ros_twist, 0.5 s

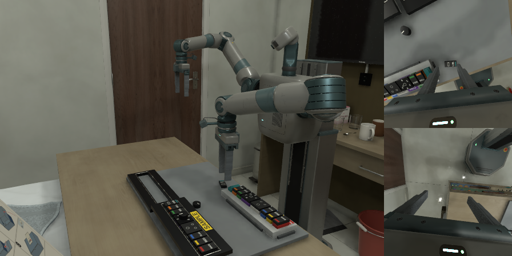R 383 -502 255, 0 0 -100, 0 100 0, 128. L 493 204 69, -1 0 -100, -20 -98 0, 56. Base. Camera 1018 1086 545, -39 -88 -28, -92 40 1

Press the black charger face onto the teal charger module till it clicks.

right_twist: {linear: {x: -0.001, y: 0.001, z: 0.001}, angular: {x: 0.00, y: 0.00, z: 0.00}}
right_gripper: {position: 0.128}
left_twist: {linear: {x: -0.001, y: -0.011, z: -0.022}, angular: {x: 0.01, y: 0.00, z: -0.07}}
left_gripper: {position: 0.056}
cmd_vel: {linear: {x: 0.000, y: 0.000}, angular: {z: 0.000}}
